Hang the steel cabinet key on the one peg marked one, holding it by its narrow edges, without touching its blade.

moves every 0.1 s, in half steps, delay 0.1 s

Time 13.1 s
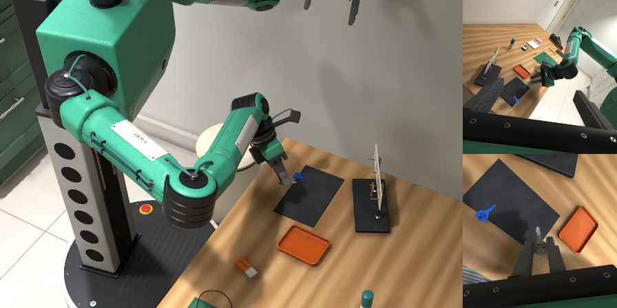C545 R519838572540588474535459416021e464769502 L547770649477529407407464511110e507814747

R532490520479446504500
R532490522479448504500
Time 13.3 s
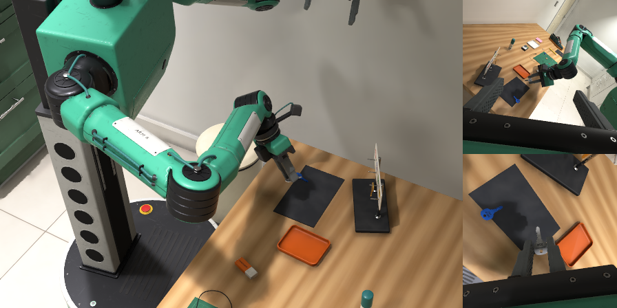C545 R522837575543587476552454428021e466767504 L547770649477529407407464511110e507814747

R532490520480448502500
R532492518480448502500e514470516
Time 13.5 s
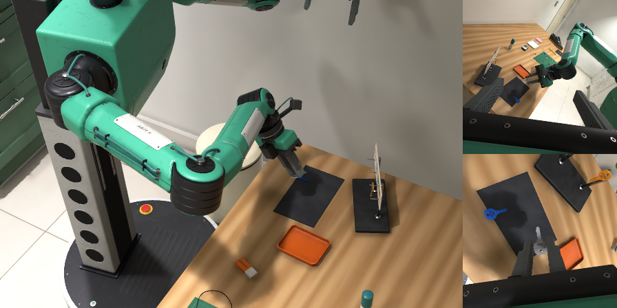C545 R526836577547585477565449443021e468764506 L547770650477529407407464511110e507814747

R532492518478448501500
R532492518476448501500
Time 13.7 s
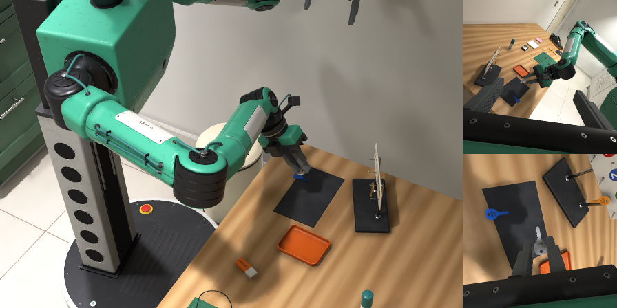C545 R530836579550584480575446461021e469761508 L547770649477529407407464511110e507814747

R530494516476450501500
R531494514476450501500
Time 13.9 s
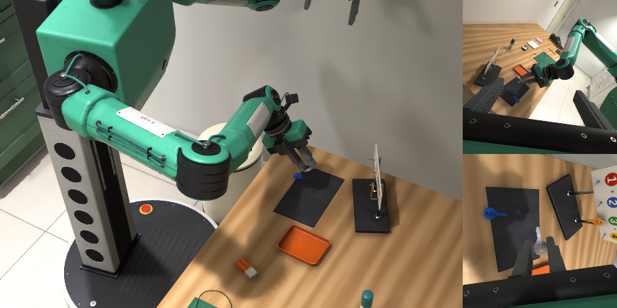C545 R533835581553583482580444481021e471758510 L547770650477529407407464511110e507814747

R529494513474450499500
R529494513472450499500
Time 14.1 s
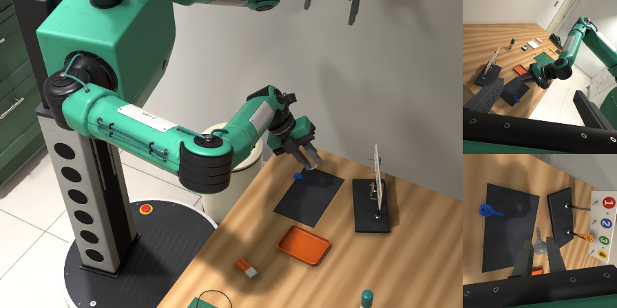C545 R537835582556581484582443502021e472755512 L547770649477529407407464511110e507814747

R529496511472452499500e515470526
R529496511472452499500
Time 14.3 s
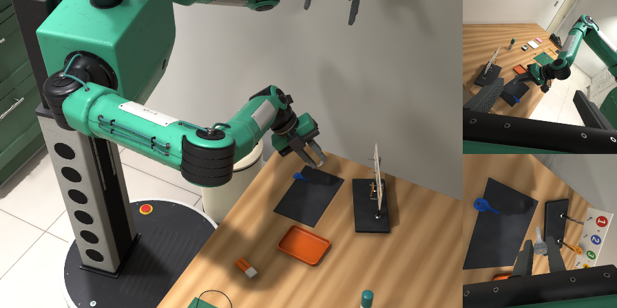C545 R540834584559579485580444522021e474752515 L547770649477529407407464511110e507814747

R527496509472452499500
R527496507470452496500
